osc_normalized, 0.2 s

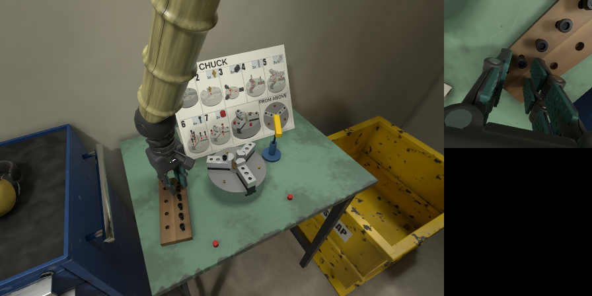R 713 -17 48, 1 0 -100, -19 98 0, 28. Camera 297 52 582, 61 -34 -71, -52 -85 -4

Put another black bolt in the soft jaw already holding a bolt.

[0.003, 0.000, 0.001, 0.000, 0.000, 0.000, 1.00]
